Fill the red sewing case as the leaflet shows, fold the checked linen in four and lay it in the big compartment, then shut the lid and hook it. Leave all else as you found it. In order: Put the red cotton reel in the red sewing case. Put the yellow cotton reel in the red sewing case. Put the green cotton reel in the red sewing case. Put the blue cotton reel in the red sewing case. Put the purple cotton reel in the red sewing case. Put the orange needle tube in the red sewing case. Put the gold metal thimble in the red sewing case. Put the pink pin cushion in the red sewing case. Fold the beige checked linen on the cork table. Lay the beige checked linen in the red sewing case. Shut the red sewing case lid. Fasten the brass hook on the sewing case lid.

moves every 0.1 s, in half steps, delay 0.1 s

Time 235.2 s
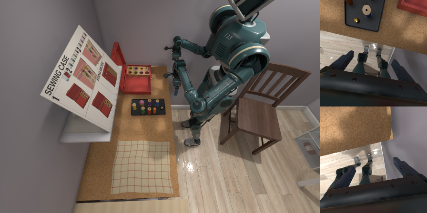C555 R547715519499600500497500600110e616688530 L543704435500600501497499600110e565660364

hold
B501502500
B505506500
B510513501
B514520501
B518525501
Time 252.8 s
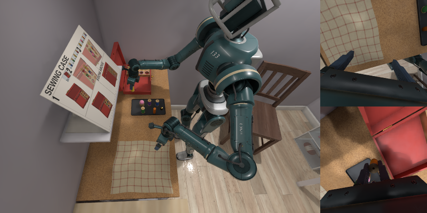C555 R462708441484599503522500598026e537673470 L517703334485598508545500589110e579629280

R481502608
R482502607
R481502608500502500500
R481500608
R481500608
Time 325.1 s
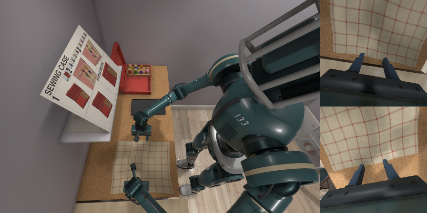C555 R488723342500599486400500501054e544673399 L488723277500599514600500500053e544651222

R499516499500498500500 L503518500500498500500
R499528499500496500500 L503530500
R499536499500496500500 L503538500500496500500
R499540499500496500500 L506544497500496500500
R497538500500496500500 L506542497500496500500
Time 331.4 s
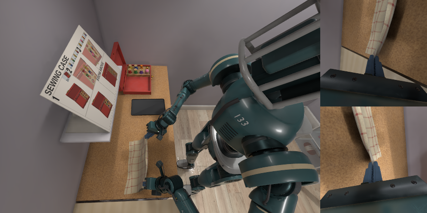C555 R496714342444581484418443498002e564678415 L498714279444582512583556503002e564652208

R562550502500500503500 L562550502
R564550501500500506500 L562550502501502504500
R564548501500500506500 L562548502500502506500
R561546503500500506500 L562548502500500506500
R555542503 L555544503
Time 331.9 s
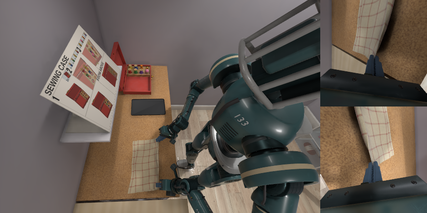C555 R513728342440579484421439498002e578681419 L515728279441580512580560502002e575658207

R540532501 L541532503500500503500
R525520501 L525520501
R513510499500500500500 L513510499
hold
hold
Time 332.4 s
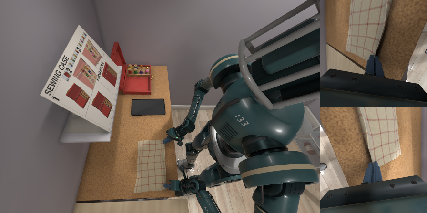C555 R523735343439578484422438498002e586681420 L525735280439578512579561502002e581661208

hold
hold
R500500500499500501514 L500500500500500500514
hold
hold
hold
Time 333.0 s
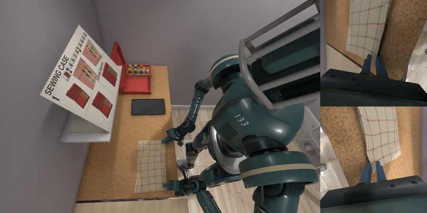C555 R523735343439577483422437498016e586681420 L525735280439578512579561502016e581661208

R501498501 L500498500
R508488503 L507490499
R515478505500504500500 L514478498499502499500
R517472498497512497500 L510470505496512496500
R512470492495522491500 L498468513495522491500
R506472486492528488500 L488474517493528487500
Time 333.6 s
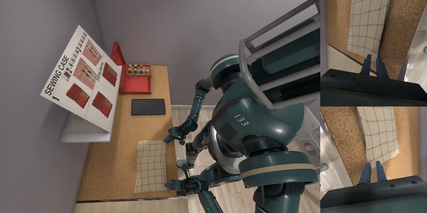C555 R525731343439577485421438502016e588681420 L526731280440579513580560498016e581659207

R503478486489530488500e497514467 L482480519492530486500e455476496
R501482483490530490500e483512470 L478482521491530487500
R499486482490530490538e486514464 L477484522492532488538
R499488482490530490500e487514463 L477488522493532487500
R499492482489530488500e483512464 L474492522492530486500
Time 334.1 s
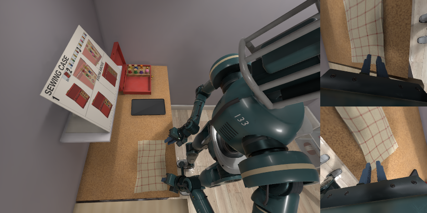C555 R526725339444583494420448529017e587685411 L522725285455587522582550471018e570653206

R496496479489530488500e484512460 L472496523491530487500
R495496477490530490500e486512459 L470498523492530488500
R499498476490530490500e490510457 L471500522493532487500
R499500476490530490500e486508461 L471502525492532486500
R497502476489530488500e478504465 L471502525491530487500
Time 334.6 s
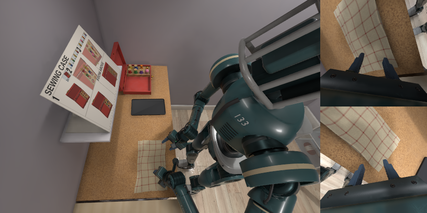C555 R526724333452588500427460556054e583688400 L514724291473593526575537445054e556649211

R497502476489528488500e477502467 L470502523492530488500
R497502476490528490500e484504463 L470502523493530487500
R498502474490530490500e486502464 L470502523492530486500
R498502474489530488500e483500467 L470500523491532487500
R497502476489530488500e485500467 L468500522491532487500
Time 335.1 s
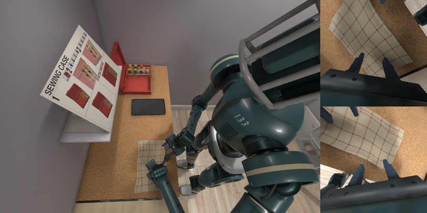C555 R525724326462592504443473578054e578689390 L506725298492597523559523423054e542647221

R498502477489530488500e487500468 L470502520492530488500
R498500474490530490500e481498471 L470502520492530488500
R498502474490530490500e477496475 L470500520491532487500
R498502474489530488500e478494477 L468500522492532486500
R497502473489530488500e479494478 L468500522493530487500
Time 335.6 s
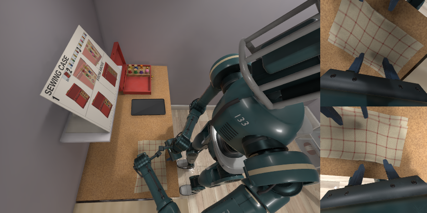C555 R525725319473596504466487593054e574689382 L497725303510598515535510407054e531646236

R498502474490528490500e479494481 L470500520492530488500
R498504474490528490500e479494484 L470504520492532488500
R498510477490526490500e483494485 L470508520492530488500
R498518483493518493500e493498490 L480516514495518494500
R499524490496510496500e502500496 L491524505497508497500
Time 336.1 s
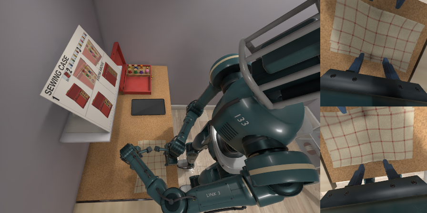C555 R524726312484599501492498600054e568687376 L489726309525597503507501400054e524646257

R502518496 L499520499
L499508499
R500502500
hold
hold
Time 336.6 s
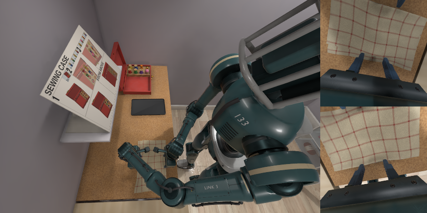C555 R524730311486599500496500600054e568687376 L488730310526596501504500400054e524647262

hold
R497506500 L499506501
R494512500 L497514500
R490522501 L496524498500498500500
R489526500500498500500 L493528498
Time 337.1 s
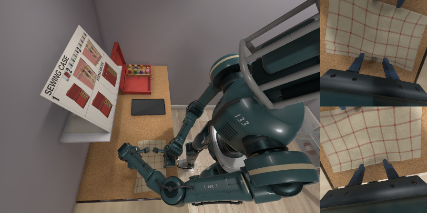C555 R523732311486599500496500600054e568687376 L487732309526597501504500400054e525648263

R490524501 L494524500501498501500
R493516501500498500500 L494516500
R497508500 L497508500
hold
R500502500
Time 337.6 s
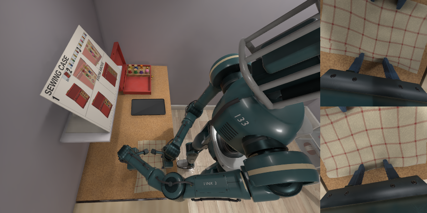C555 R521736311486599500495500600054e568687375 L486736309526597502505500400054e526650267

hold
L500502500
R500502500 L501504499
R500504500 L503504500
R500506500 L501504499
R500506500 L500506500
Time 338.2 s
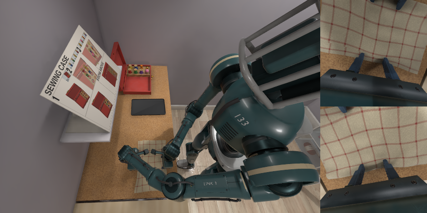C555 R521737311486599500495500600054e568687375 L486737309526597502505500400054e526651267

R500506500 L501506501
R500506500 L501508501
hold
R500506500499500499500
hold
L501506501
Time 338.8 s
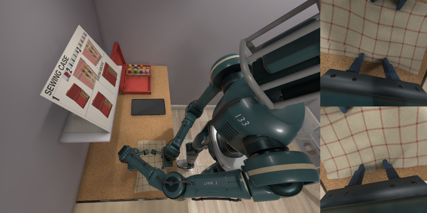C555 R521738311486599499495500600054e568686375 L486738309525597502505500400054e526651268

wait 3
R500504500500500500500
hold
R500506500
R499506501500500500490 L501504501500500500490
hold
R499504501500500500490 L503504500500500500490
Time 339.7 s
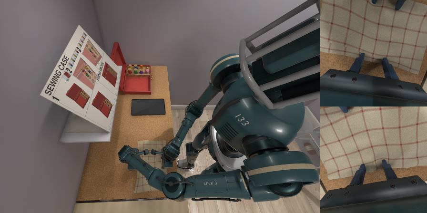C555 R521738311486599499494500600045e568687375 L487738309525597502505501400047e526651267

R501504501500500500490 L501506499500500500490
R501504501500500500490 L501506499500500500490
R499504501500500500490 L503504500500500500490
R499506501501500499490 L503506500500500500490
R500506503501500499490 L500506500500500500490
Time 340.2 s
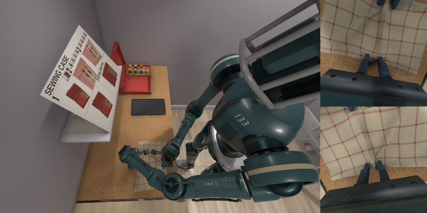C555 R521738311486599499494500600021e568687375 L487738309525597502506501400023e526651267

R500506503500500500490 L500506500500500500490
R498506504500500500492 L501506499500500497492
R498506504501502499495 L503506497500500497493
L503506500500500500500
L503506500500500500495
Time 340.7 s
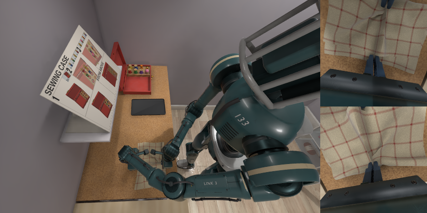C555 R520738311486599499495500600003e567687375 L487738309525597502506501400005e526651267

hold
hold
hold
R498496507500494500500 L501496499500494500500
R497484514500488500500 L500482497500488500500
R494462520501480501500 L499460496500480500500
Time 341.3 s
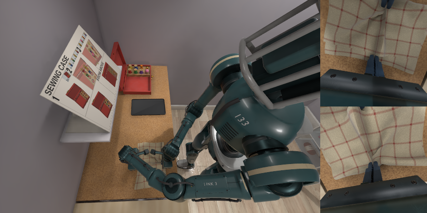C555 R520738312486599499493500600002e567687376 L487737309525597503507501400002e526651266

R491446525501472501500 L497444494500472500500
R488438528500468500500 L497438494500468500500
R486436529500468497500 L497436494500468500500
R486436529501468499500 L500436494501468499500
R485436531500466500500 L500434494501466499500e496470457
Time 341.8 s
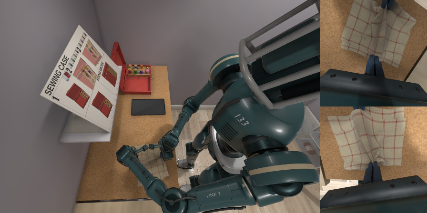C555 R518723318487599496469500595002e562685384 L486723308523597509532501405002e525646253

R483440532500466500500 L500438497500468500500e498468460
R481444535501468501500 L499442501501468501500
R476452539504470504500 L497448508503468503500
R473460542504470507500 L494456514504468507500
R469470549504470510500 L491464522505470511500
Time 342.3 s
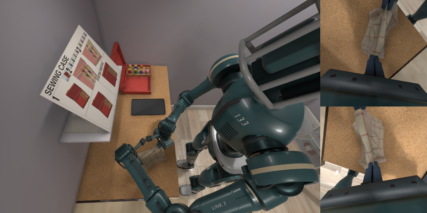C555 R513707327486599493441498581002e553680393 L486706308518597516559503419002e525639243

R464480553505470514500 L488470528505472514500
R461488555507472516500 L485478533504472516500
R460492557507474516500 L485482536505472517500
R459492558505474517500 L485486539506474519500
R457492557506474519500 L485486539506474519500
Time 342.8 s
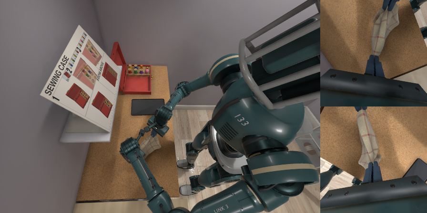C555 R503702342476597493423485562002e550674408 L483699316500597523578515439002e525637241

R457492557506474519500 L486488541506474519500
R457492557505474517500 L486488541506474519500e494498514
R457492557505474517500 L487490542506474519500e492498521
R456490555506474519500 L486488543506474519500
R454490554506474519500 L489490544506474519500
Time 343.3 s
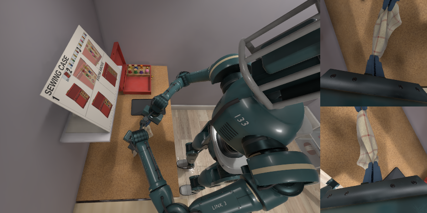C555 R491699357462592490414468539002e552666424 L479695327477594526586532461002e524637245

R454490554506472519500 L489490544506472519500
R456488552506472519500 L487490545506472519500
R456488552506474519500 L487490545506474519500
R455488551505474517500 L489492546506474519500
R455486551505474517500 L487492548506472519500
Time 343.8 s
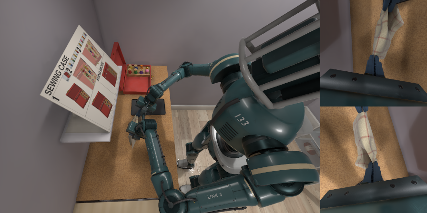C555 R479696372450585484414451514002e556657436 L475692339455586522586549485002e522639255

R456486550505474520500 L489494549506472519500
R457486548505474520500 L489494549505474520500
R458486545505474517500 L489492549505474520500
R459484544505474517500 L487494548506476519500
R468488533505480514500 L490496536505480514500
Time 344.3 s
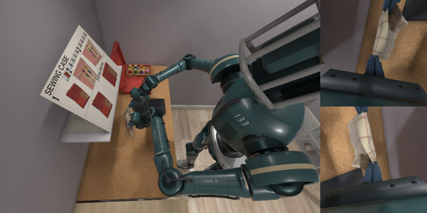C555 R466692385441576474423437491002e559649444 L472690352436576513577563509002e522643272

R479492522504486510500 L495496524504486510500
R490496510 L498498513
R496498504
L500500503500500500500
R500500500
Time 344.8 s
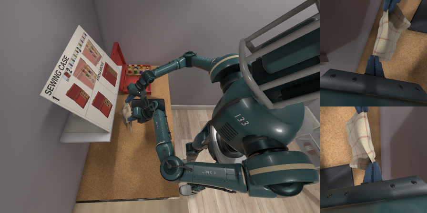C555 R461690390438573470429432481002e559646445 L470690358429570508570569519002e524645280

L500500500
hold
hold
hold
hold
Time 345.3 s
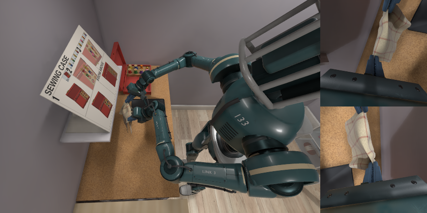C555 R461690390438573470429432481002e559646445 L470690358429570507570569519002e524645281

hold
hold
hold
hold
hold
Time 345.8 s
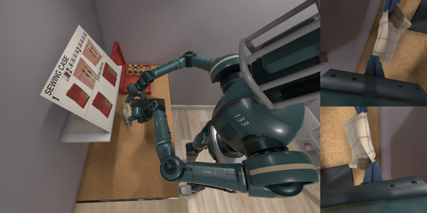C555 R461690390438573470429432481002e559646445 L470690358429570507570569519002e524645281

hold
hold
hold
hold
hold
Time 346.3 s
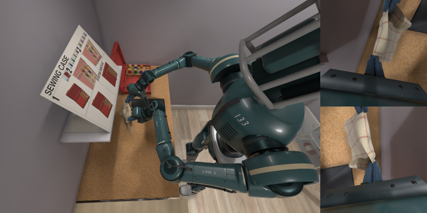C555 R461690390438573470429432481002e559646445 L470690358429570507570569519002e524645281

hold
hold
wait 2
B500497499
B500493497
B500488495
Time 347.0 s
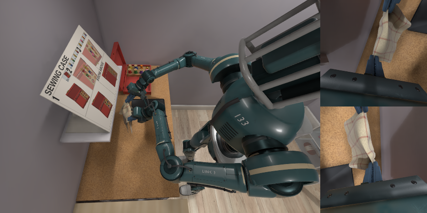C555 R461690391438573470429432481002e560646446 L470690359429570508570569519002e524645281

B500484494
B501480492
B501477490
B500474489
B500471488
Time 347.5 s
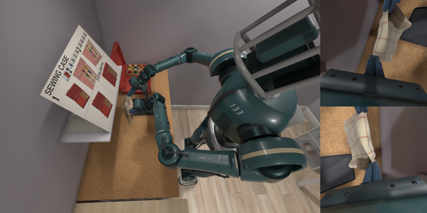C555 R463690406437573472429432484002e562646456 L471690374430570510571569517002e522645292

B500468487
B500466486
B500464486
B501463485
B501463485
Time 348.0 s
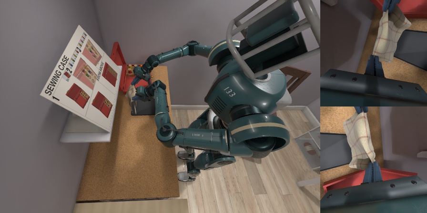C555 R467690431436573475428432487002e569646476 L473690399430570513571569513002e520645314

B500463485
B500463485
B500463485
B500465486
B500467486
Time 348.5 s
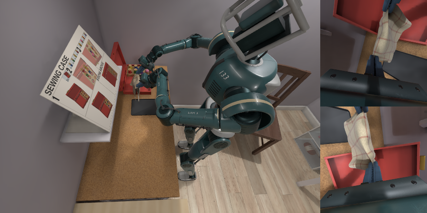C555 R473690459435573479427432491002e577646498 L477690427431570517572569509002e519645340

B501469487
B501472488
B500475490
B500479492
B500482493
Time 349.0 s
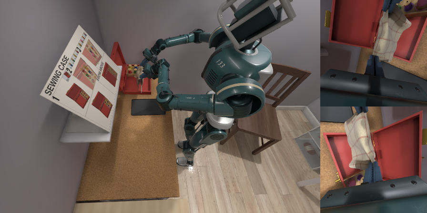C555 R478690481434573482427432495002e584646515 L481690448432570520572569506002e520645360

B500486494
B500490496
B500495498
hold
hold
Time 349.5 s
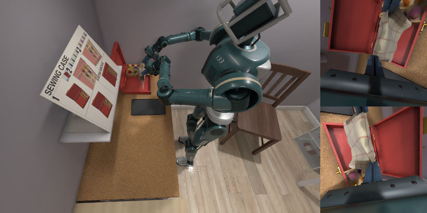C555 R481690488433573483427432496002e588646523 L483690455432570521573569505002e520645368

hold
hold
hold
R490500501 L489500502
R477498505500502500500 L474498505500502500500
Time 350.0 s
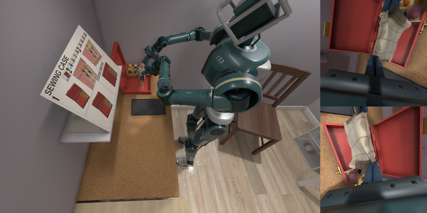C555 R480690488433573483427432496002e588646522 L483690455432570521573569505002e520645368

R456502509500504500500 L450500508500504500500
R436504511500504500500 L432504509500506500500
R428508508500504500500 L425508508
R426510503 L423510503
R426512501 L426510501
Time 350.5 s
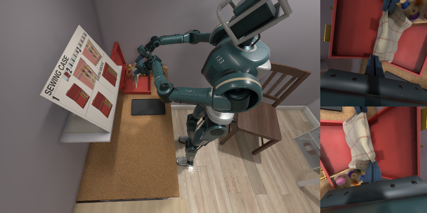C555 R465691490433573484427432498002e577650517 L467691457433571523573568503002e520642371

R428514499 L426514498
R438522498 L435520498
R451530497 L451528497
R477540496 L479540495500502500500
R504546496501500499500 L504548496500502497500
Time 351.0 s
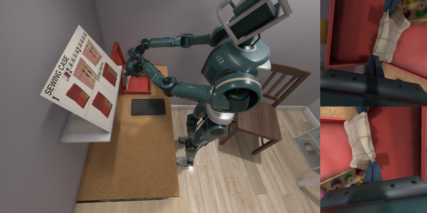C555 R449697490433573484427432499002e561652505 L450697456433570524573568503002e524641380

R531548498502500493500 L528548498500500494500
R545542499500502492500 L547544500500500492500
R552542500502502490500 L552542497500500492500
R554542499500500489500 L552542497500500489500e499520482
R554540499499500490500 L554542499500500489500e502516487
